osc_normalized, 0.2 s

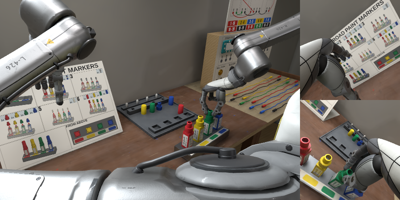R 473 -264 131, 0 0 -100, 99 15 0, 12, tips 16 37 134, 25 64 135, 6 67 135, -11 44 67. L 635 227 274, 0 0 -100, -100 0 0, 104, tips 9 10 133, 25 -112 135, 7 -113 135, -11 -113 131. Base. Camera 41 371 530, 70 -56 -44, -61 -79 3

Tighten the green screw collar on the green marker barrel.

[0.002, 0.001, 0.002, 0.000, -0.001, -0.177, 1.00, 0.000, 0.000, 0.000, 0.000, 0.000, 0.000, 0.000, 0.000, 0.000, 0.000, 0.003, -0.010, 0.000, 0.000, 0.000, 0.000, 0.000, 0.000, -1.00, 0.000, 0.000, 0.000, 0.000, 0.000, 0.000, 0.000, 0.000, 0.000, 0.000, 0.000, 0.000, 0.000, 0.000, 0.000]
